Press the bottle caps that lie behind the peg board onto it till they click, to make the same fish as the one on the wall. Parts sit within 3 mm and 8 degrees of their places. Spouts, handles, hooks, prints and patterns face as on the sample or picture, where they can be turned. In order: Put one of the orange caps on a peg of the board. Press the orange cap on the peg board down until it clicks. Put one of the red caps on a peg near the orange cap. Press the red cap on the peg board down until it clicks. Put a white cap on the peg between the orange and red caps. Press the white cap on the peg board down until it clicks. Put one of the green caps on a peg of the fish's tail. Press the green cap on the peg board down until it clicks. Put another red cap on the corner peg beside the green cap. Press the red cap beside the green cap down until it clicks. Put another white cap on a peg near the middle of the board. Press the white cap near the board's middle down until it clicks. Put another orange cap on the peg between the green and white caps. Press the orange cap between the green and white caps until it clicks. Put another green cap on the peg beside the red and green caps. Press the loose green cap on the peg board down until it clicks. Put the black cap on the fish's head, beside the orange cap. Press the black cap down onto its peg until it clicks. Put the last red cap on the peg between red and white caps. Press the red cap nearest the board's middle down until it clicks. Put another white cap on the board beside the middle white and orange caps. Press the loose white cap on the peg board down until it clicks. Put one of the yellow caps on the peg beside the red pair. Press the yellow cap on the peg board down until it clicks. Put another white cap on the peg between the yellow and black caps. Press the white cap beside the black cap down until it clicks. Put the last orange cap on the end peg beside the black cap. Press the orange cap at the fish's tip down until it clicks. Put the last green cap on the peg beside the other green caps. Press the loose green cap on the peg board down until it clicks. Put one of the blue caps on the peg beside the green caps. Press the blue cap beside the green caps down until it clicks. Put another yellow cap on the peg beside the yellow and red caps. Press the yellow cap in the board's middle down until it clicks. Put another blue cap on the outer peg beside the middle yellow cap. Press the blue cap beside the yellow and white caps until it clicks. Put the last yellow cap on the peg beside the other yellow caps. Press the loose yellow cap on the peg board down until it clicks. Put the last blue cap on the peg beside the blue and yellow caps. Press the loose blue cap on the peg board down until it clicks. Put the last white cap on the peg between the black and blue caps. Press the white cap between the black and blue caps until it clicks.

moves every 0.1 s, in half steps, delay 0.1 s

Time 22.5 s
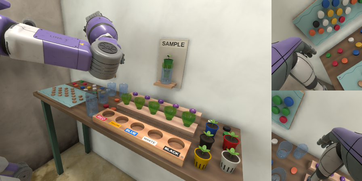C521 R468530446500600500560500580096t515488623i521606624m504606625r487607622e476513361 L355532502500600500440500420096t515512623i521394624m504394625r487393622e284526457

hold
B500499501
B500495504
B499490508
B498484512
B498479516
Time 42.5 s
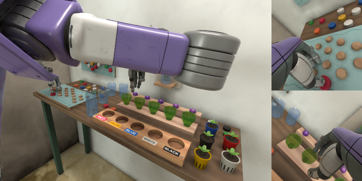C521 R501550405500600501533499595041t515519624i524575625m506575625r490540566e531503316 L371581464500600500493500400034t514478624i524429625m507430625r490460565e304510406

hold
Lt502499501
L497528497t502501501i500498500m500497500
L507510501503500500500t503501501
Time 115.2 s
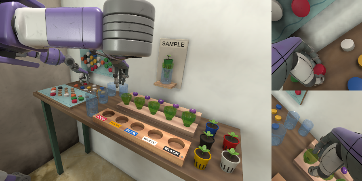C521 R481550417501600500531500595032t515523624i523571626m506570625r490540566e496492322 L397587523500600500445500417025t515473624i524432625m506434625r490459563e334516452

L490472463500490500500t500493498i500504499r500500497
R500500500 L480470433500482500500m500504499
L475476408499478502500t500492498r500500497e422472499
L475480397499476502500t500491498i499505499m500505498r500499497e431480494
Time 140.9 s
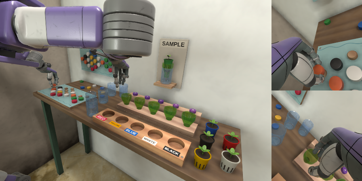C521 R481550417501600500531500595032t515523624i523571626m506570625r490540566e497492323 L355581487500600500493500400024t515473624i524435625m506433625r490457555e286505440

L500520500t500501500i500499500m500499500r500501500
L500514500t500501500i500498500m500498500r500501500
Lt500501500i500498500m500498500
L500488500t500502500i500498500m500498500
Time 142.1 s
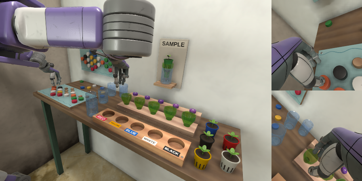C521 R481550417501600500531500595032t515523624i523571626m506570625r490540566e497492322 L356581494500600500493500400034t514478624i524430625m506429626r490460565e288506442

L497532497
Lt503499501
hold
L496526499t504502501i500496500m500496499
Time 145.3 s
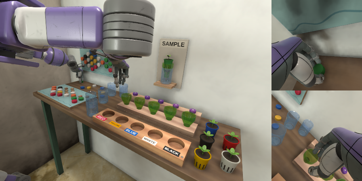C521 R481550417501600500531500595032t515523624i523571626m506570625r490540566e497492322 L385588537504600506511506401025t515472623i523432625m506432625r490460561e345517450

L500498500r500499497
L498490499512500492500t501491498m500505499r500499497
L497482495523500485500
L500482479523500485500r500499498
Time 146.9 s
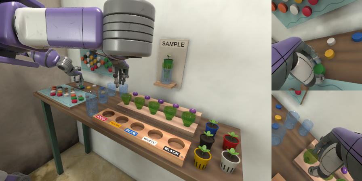C521 R481550417501600500531500595032t515523624i523571626m506570625r490540566e497492322 L404580483506599508500508400025t515472624i524433625m506432625r490458556e328512453

L536496402492506506500e541506498
L535496406492506506500e545508496
L534496408492506506500e546508495
L529496422493506505500e542508494
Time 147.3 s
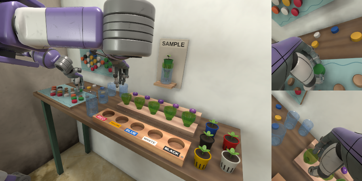C521 R481550417501600500531500595032t515523624i523571626m506570625r490540566e497492322 L411579462502600503495503400025t515472624i524433625m506432625r490458556e338514452

L521500444495504503500e531506495
L512500468496502502500
L503500490
hold
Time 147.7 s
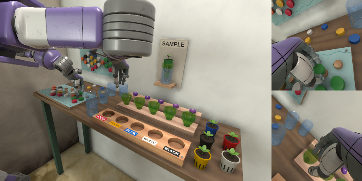C521 R481550417501600500531500595032t515523624i523571626m506570625r490540566e497492323 L414579454500600500494500400025t515472624i524433625m506432625r490458556e342515451

hold
L502508501
L504518501t501493499i499504500m500504499r500499500
L503522500t500498500i500501500m500501500
L500520500t500501500i500499500m500499500r500501500
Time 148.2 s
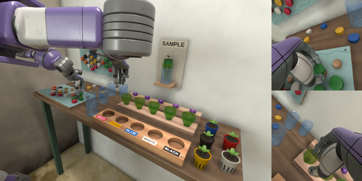C521 R481550417501600500531500595032t515523624i523571626m506570625r490540566e497492322 L415581454500600500494500400025t516472624i524432625m507432625r490457556e343517451

L499514502r500501500
L500504500t500501500i500498500m500498500
L500486500
L500474503i500499500
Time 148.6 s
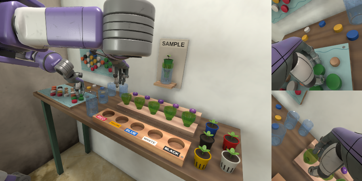C521 R481550417501600500531500595032t515523624i523571626m506570625r490540566e497492322 L415583454500600500494500400029t515475624i524430625m507430625r490458556e342517451

L501476517t500501500m500499500r500500502
L503486531r500501505
L503498531t500502500i500499500r500501505
L500510521r500501506e499496502
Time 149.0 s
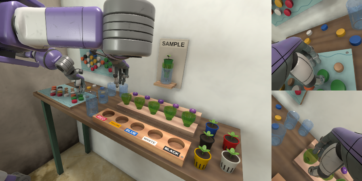C521 R481550417501600500531500595032t515523624i523571626m506570625r490540566e497492322 L415579459500600500494500400030t515475624i524430625m507429625r490459560e341515451

L499526510r500501505e501504498
L500534503t500501500
L498534499
hold
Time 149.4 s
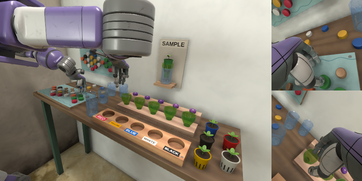C521 R481549417501600500531500595032t515523624i523571626m506570625r490540566e497492322 L415581460501600500493500400033t513477623i524429625m507429625r490460565e341515451

Lt503500502
hold
L497526500t504503502i500498500m500498500
L512502502503502503500t505503502
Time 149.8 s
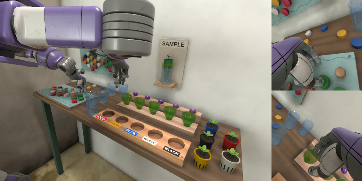C521 R481550417501600500531500595032t515523624i523571626m506570625r490540566e497492323 L416581460501600499493499400033t513477624i524429625m507429625r490460565e341515451

L533478504503506503500t505504502
L569476506504512501500t505503501
L590492508503514500500t499500499e574492484
L603512509501514498500e584500475
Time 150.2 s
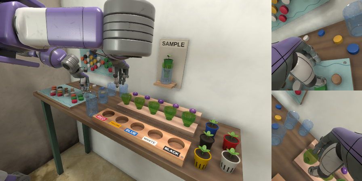C521 R481550417501600500531500595032t515523624i523571626m506570625r490540566e497492323 L425578462499600499487499401038t518481626i524427625m507427625r490460565e351514450

L597520512501514498500
L582522509501514498500e564522465
L561518505501510498500t499500500e546528468
L534510503501506498500e524520481
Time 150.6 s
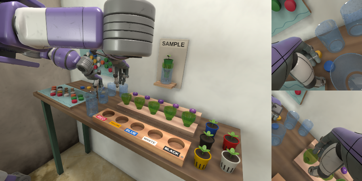C521 R481550417501600500531500595032t515523624i523571626m506570625r490540566e497492323 L445582464500600500477499403037t516480625i524427625m507427625r490460565e365517443

hold
hold
hold
L500514500e498518493
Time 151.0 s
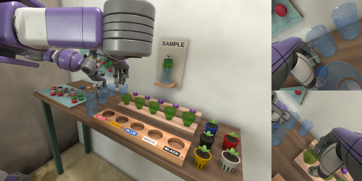C521 R481550417501600500531500595032t515523624i523571626m506570625r490540566e497492322 L447583464500600500476500403037t515480625i524427625m507427625r490460565e366518442

L500526500t500497500i500503500m500503500e498532487
L498526499t500494500i500505500m500505500e498532487
L498518499i500505500m500505500e498522490
L500510500t500498500i500502500m500501500e498512496
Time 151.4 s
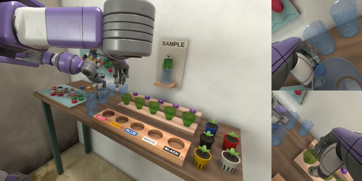C521 R481550417501600500531500595032t515523624i523571626m506570625r490540566e497492322 L446587464500600500476500403028t515475625i524432625m507432625r490460565e366524440

Lt500495499i500502500m500503499e498504499
Lt501491498i499504499m500505498r500499498
L499498502t501488497i499506498m499506498r500500497
L496482499t501490498r500500497e495500503
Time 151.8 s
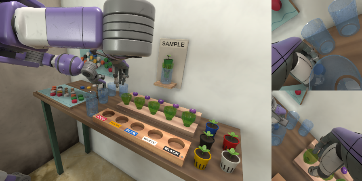C521 R481550417501600500531500595032t515523624i523571626m506570625r490540566e497492322 L447588464500600500476500403025t515473624i524433625m507433625r490459564e366524440

L491462495500498500500r500500497e488496508
L467462483500492500500m500505499r500500497e470496517
L439470469500484500500r500500497e455500522
L425480465500482500500t500490497r500499497
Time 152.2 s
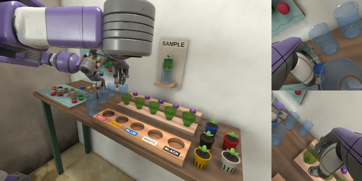C521 R481550417500600500531500595032t515523624i523571626m506570625r490540566e497492322 L442581461500600500480500402024t515473624i524434625m506434625r490460560e360524443

L426486463500484500500e451500521
L441494471499486502500e464498514
L456502478499488502500r500499498e476502506
L476504488
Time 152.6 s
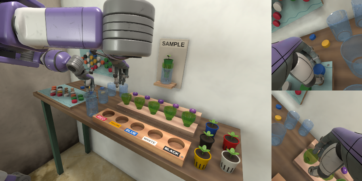C521 R481550417501600500531500595032t515523624i523571626m506570625r490540566e497492322 L427579454501600500492500400024t515472624i524434625m506434625r490458557e351525446

hold
hold
hold
L500508500
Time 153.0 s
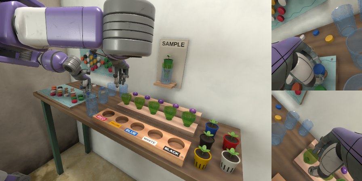C521 R481550417501600500531500595032t515523624i523571626m506570625r490540566e497492322 L426579454500600500493500400024t515472624i524434625m506434625r490458556e350525446

L500518497t500493499i500504500m500504499r500499500
L500522497t500498500i500501500m500501500
L500520500t500501500i500499500m500499500r500501500
L500514500m500499500r500501500
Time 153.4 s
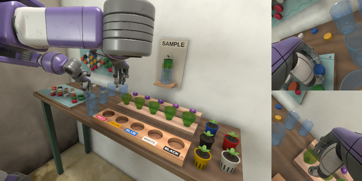C521 R481550417501600500531500595032t515523624i523571626m506570625r490540566e497492322 L426583453500600500493500400026t514474624i524433625m506433626r490457556e350527445

Lt500501500i500498500m500498500
L500488500t500501500i500498500m500498500
L500474503
L501474517t500502500m500498500r500501502
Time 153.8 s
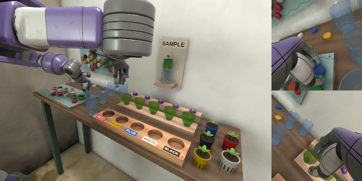C521 R481550417501600500531500595032t515523624i523571626m506570625r490540566e497492322 L426580454500600500493500400029t514475624i524431625m506431626r490458556e350526445

L503484531r500501505
L501500530i500499500r500502506
L500512521t501501500r500501506
L501526511r500500505
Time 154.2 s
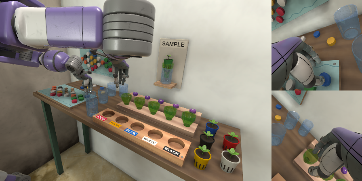C521 R481550417501600500531500595032t515523624i523571626m506570625r490540566e497492322 L426581459500600500493500400033t515477624i524430625m506429626r490460564e349525446

L500534503e504508495
L497534500
L494532500500498503500
hold
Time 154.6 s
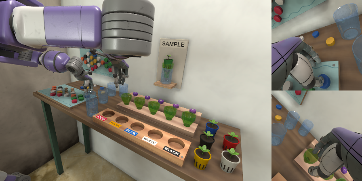C521 R481550417501600500531500595032t515523624i523571626m506570625r490540566e497492322 L427581459501600499493499400033t513477623i524430625m506429626r490460566e350525446

Lt503500502
L497526500t504502502i500497500m500498500
L505502510t504503502
L516480521t505503502m500498500
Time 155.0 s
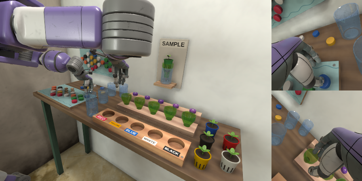C521 R481550417501600500531500595032t515523624i523571626m506570625r490540566e497492323 L427581460500600498493498400036t513479624i524427625m506428626r490460566e350525446

L539478544
L557488559t500500499
L562510566t498499499e562486482
L559522563e565488476
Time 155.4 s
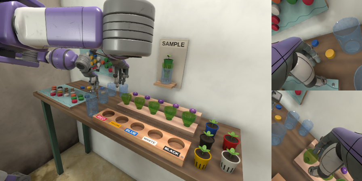C521 R481550417501600500531500595032t515523624i523571626m506570625r490540566e497492322 L438580473499600499494499400038t516480625i524427625m506427626r490460566e360521444

L550522556
L536516538
L519510521
hold
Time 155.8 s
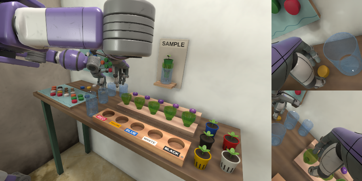C521 R481550417501600500531500595032t515523624i523571626m506570625r490540566e497492322 L445583480499600499494499400038t516479625i524427625m506427626r490460566e370521439

L502502501
hold
hold
L500512500
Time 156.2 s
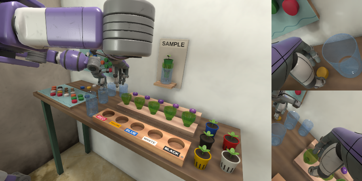C521 R481550417501600500531500595032t515523624i523571626m506570625r490540566e497492322 L445583480500600500494500400038t516479625i524427625m506427626r490460566e370521439

L498522499t499497500i500502501m500504500
L500524497t499494500i500504501m500506500
L500518500i500505500m500506500
L500510500t500498499i500503499m500502499
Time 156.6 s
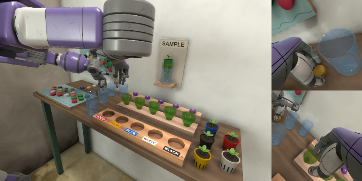C521 R481550417501600500531500595032t515523624i523571626m506570625r490540566e497492322 L445588480500600500494500400028t515474625i524431626m506433626r490460566e371523438

Lt501494499i499505499m500503499r500500499
Lt501490498i499506499m500505498r500500497
L498498499t501490498
L487488497m500505499r500500497
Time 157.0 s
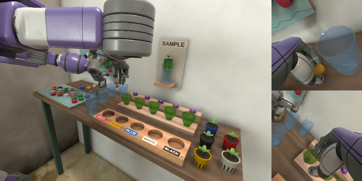C521 R481550417501600500531500595032t515523624i523571626m506570625r490540566e497492322 L444587480500600500494500400024t515472624i523433625m506434625r490459563e371523438

L471478494t501490498i500505499r500500497
L442474488
L421478482t500489497i499506498m500505498r500500497e410496541
L407480479t500491498i499505499e401494539
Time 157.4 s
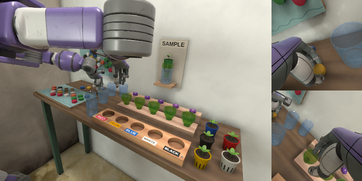C521 R481550417500600500531500595032t515523624i523571626m506570625r490540566e497492322 L434583477500600500494500400023t515472624i524433625m506434625r490459560e357522445

L406482478t500493498i499504499m500504498r500499497e402494532
L406484478m500504499
L404482477r500499498
L406484478t501490498i499505499r500499499
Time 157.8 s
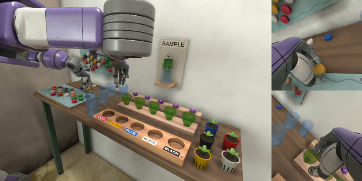C521 R481550417500600500531500595032t515523624i523571626m506570625r490540566e497492322 L414579472500600500494500400024t515473624i524433625m506434625r490458557e336522450

L406490478m500505498r500499499e408490503
L406496478t501489498r500499499e410490497
L413502479t501490498e416492491
L426510482t500492498i499504499m500504499
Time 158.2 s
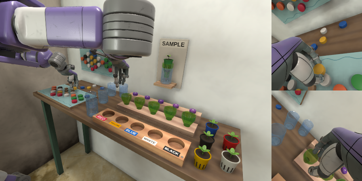C521 R481550417500600500531500595032t515523624i523571626m506570625r490540566e497492322 L394577468500600500494500400023t515472624i524433625m506434625r490457556e317520449

L446512486t500494498i499503499m500503499
L472508492t500496499i500502499m500502499r500500501
Lt500496499r500501503
Lt501492498i500504499m500504498
